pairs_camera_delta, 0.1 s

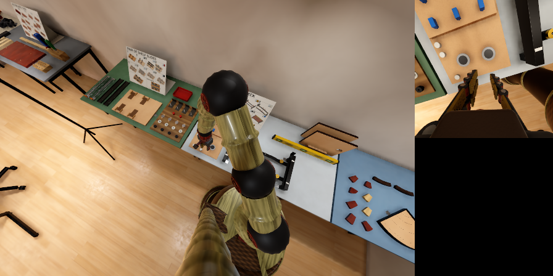R -12 64 995, 1 39 92, 74 62 -27, 32. Base. Camera 1052, 1 -40 -92

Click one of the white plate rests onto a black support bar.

position x=-36 y=-5 z=+12 rotation rx=+0.0 ry=-8.5 rz=-18.1 | base forward=+0 left=+0 turn_left=+0.0
